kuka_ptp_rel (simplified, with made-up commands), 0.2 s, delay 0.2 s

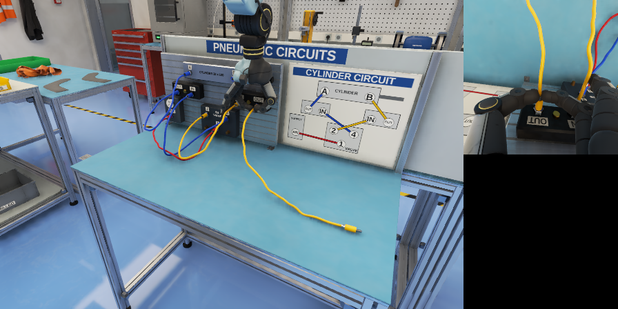R joints 35 58 16 79 -17 40 -103, 811 -334 958, 11 1 -99, 1 100 1, 1, tips 0 -14 157, 30 96 176, 0 10 159, -30 95 176. Torso joints 656. Base. Camera -16 -624 1268, 80 36 -48, 41 -91 -1

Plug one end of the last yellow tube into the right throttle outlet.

PTP_REL {A1 0.11, A2 -0.25, A3 0.06, A4 0.18, A5 0.03, A6 0.09, A7 -0.05}
GRIP(31.0)
SET_thumb({thumb_x 0.0, thumb_y -4.8, thumb_z 0.7})
SET_index({index_x 0.0, index_y 7.1, index_z -6.0})
SET_middle({middle_x 0.0, middle_y 6.4, middle_z 0.8})
SET_ring({ring_x 0.0, ring_y 4.4, ring_z -3.0})
